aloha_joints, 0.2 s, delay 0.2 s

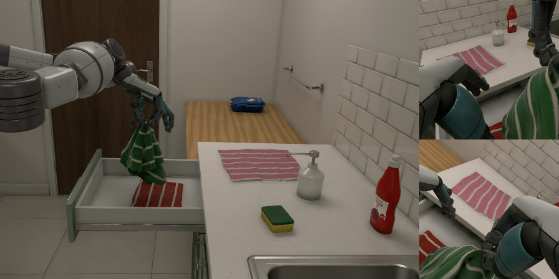R joints 104 43 -82 113 51 -83 71, 730 -94 1109, 3 0 -100, 100 -2 3, 0, tips 22 49 151, 29 69 154, 6 69 153. L joints 86 45 -71 105 63 -49 49, 753 38 1040, -4 -42 -91, -95 30 -9, 115, tips 21 10 153, 30 -126 155, 6 -126 154. Torso joints 508. Base. Camera 635 -1399 1503, 22 92 -33, 97 -22 5
[1.496, 0.792, -1.236, 1.827, 1.100, -0.856, 0.862, 0.97, 0.021, 0.010, 0.153, 0.030, -0.126, 0.155, 0.006, -0.126, 0.154, 1.808, 0.751, -1.429, 1.972, 0.897, -1.444, 1.246, 0.00, 0.022, 0.049, 0.151, 0.029, 0.069, 0.154, 0.006, 0.069, 0.153, 0.508, 0.000, 0.000, 0.000]

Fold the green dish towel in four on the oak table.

[1.416, 0.802, -1.199, 1.801, 1.198, -0.708, 0.833, 0.96, 0.021, 0.009, 0.153, 0.030, -0.126, 0.155, 0.006, -0.126, 0.154, 1.815, 0.743, -1.423, 1.970, 0.906, -1.454, 1.245, 0.00, 0.023, 0.056, 0.149, 0.029, 0.063, 0.152, 0.006, 0.068, 0.153, 0.508, 0.000, 0.000, 0.000]
